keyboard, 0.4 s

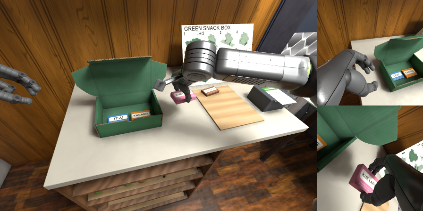R 109 333 414, 32 94 12, -36 0 93, 49, tips 15 14 124, 23 77 125, 7 78 125, -10 42 56, -22 42 51. L -310 230 266, 62 77 16, 25 0 -97, 26, tips 15 -26 124, 24 -68 126, 6 -67 126, -10 -40 66, -21 -39 60. Base. Head -14 34. Camera 446, 3 69 72, 100 -4 0

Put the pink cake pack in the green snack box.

R> a91 r2 s13 e3 x15 L> a1 x1
